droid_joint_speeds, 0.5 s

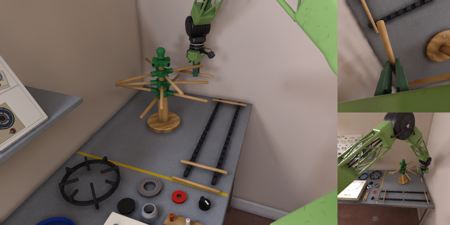R joints 8 60 80 -1 39 136, 1001 -134 155, 0 -1 -100, -59 80 0, 10. Torso joints 871. Base. Camera 24 465 688, 76 -35 -54, -43 -90 -3

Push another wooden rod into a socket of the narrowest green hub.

[-0.21, -0.01, -0.41, 0.01, 0.43, 0.32, 1.00, 0.000, 0.000, 0.000, 0.000]
